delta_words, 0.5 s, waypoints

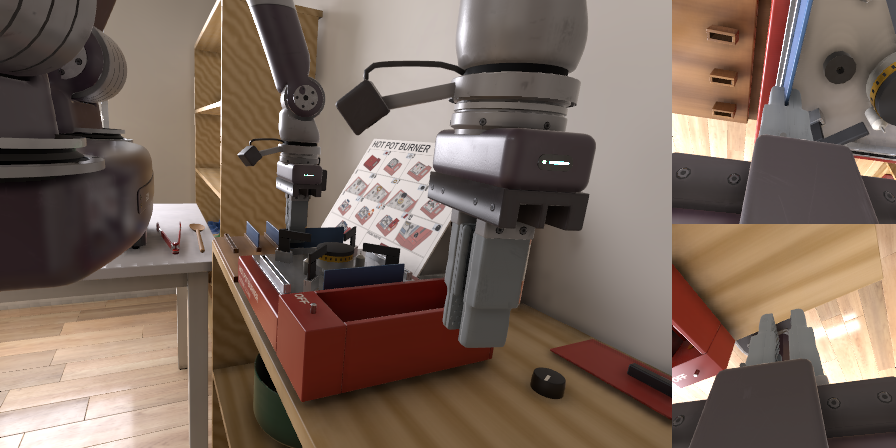R 101 112 242, 0 100 0, 16 0 -99, 14. L -58 168 650, 0 100 0, 41 0 -91, 2. Base. Camera 262, 2 22 98, 100 -7 0

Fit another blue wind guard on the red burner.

R away 1 tipaway 0 L down 7 ccw 1 close 2 B501500500
